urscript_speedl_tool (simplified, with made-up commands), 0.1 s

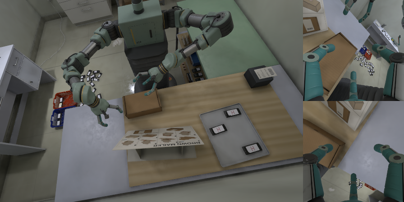R -339 751 280, 16 98 -7, -97 14 -21, 112, tips 0 -64 147, 55 32 146, -55 32 147. L -155 740 454, -81 48 -34, -55 -82 18, 102, tips 0 59 146, 51 -30 146, -51 -30 146. Base. Camera 1785, -12 90 42, 99 13 0

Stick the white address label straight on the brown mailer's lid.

right: speedl(in_tool([-0.012, -0.016, 0.007, -0.05, 0.00, 0.18]), a=5)
right: rq_move(84)
right: set_thumb([0.000, 0.012, 0.000])
right: set_index([-0.040, -0.028, 0.000])
right: set_middle([0.045, -0.022, 0.000])
left: speedl(in_tool([0.051, -0.140, -0.212, 0.08, 0.10, 0.03]), a=5)
left: rq_move(103)
left: set_thumb([0.000, -0.018, 0.000])
left: set_index([-0.040, 0.022, 0.000])
left: set_middle([0.040, 0.022, 0.000])
set_base([0.000, 0.000, 0.00])
